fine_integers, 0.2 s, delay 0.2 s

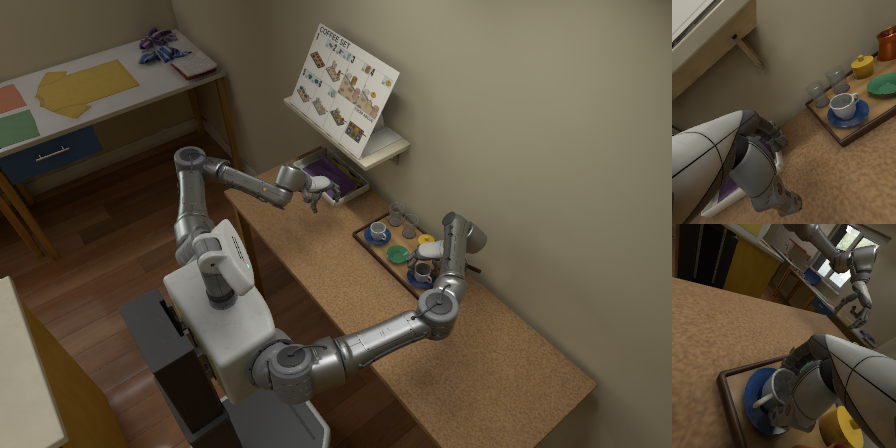R 695 -80 52, -3 6 -100, -58 81 7, 46, tips 13 19 134, 26 80 135, 7 82 135, -11 46 60. L 588 317 128, 10 1 -99, -99 -1 -10, 72, tips 11 -7 134, 25 -95 136, 7 -94 136, -11 -44 72. Base. Camera -116 -690 1360, 40 54 -74, 79 -61 -1
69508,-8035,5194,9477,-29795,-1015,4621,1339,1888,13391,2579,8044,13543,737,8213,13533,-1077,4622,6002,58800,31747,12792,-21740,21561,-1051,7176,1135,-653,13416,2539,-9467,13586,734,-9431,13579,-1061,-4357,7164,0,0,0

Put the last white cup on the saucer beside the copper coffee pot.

69511,-8061,5091,9479,-29791,-1017,4882,1318,1731,13371,2577,8156,13540,737,8324,13534,-1073,4539,6069,58797,31746,12780,-21734,21558,-1038,10087,896,835,13327,2545,-10965,13546,662,-11152,13490,-1060,-4357,7174,10,-17,0
